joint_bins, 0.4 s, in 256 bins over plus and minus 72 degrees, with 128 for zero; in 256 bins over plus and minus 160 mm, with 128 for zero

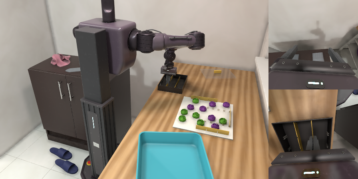R joints 85 46 -108 101 -69 -8 134, 450 -210 45, 0 0 -100, -17 99 0, 1. L joints 11 -1 7 119 40 -79 -50, 571 345 233, 73 18 -66, 8 -98 -18, 110. Torso joints 737. Base. Camera -956 -776 809, 75 46 -48, 51 -86 -2

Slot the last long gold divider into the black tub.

125 127 127 125 131 126 126 0 128 128 128 128 128 128 128 255 128 128 128 128
